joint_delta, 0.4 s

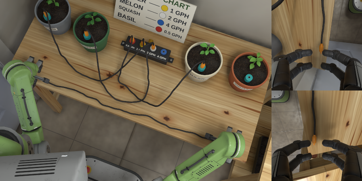R joints 36 -26 70 78 50 -136 17, 413 -445 864, 20 -17 -96, 98 -3 21, 26, tips 19 -21 131, 18 21 130, -18 21 131, -18 -20 131. L joints 30 -26 54 101 53 -139 23, 410 393 867, 29 18 -94, -96 2 -29, 22, tips 19 20 131, 18 -18 131, -18 -18 130, -18 18 131. Torso joints 636. Base. Camera 102 -175 2226, 27 10 -96, 36 -93 0

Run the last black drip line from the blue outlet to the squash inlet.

R493587531280572416611499t500500500i500500500m500500500r500500500 L489545623219631347638506t500502500i500496500m500496500r500504500 B500500500
